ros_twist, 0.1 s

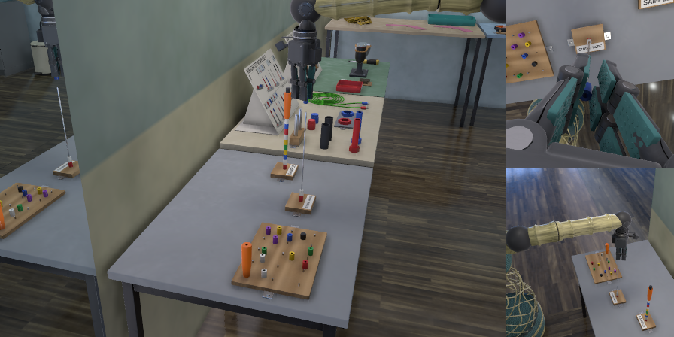R 919 -239 349, 0 0 -100, -18 -98 0, 12. Camera 319 962 744, 48 -76 -43, -84 -54 1

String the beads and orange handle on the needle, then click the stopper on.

twist: {linear: {x: 0.000, y: 0.000, z: 0.000}, angular: {x: 0.00, y: 0.00, z: 0.00}}
gripper: {position: 0.000}
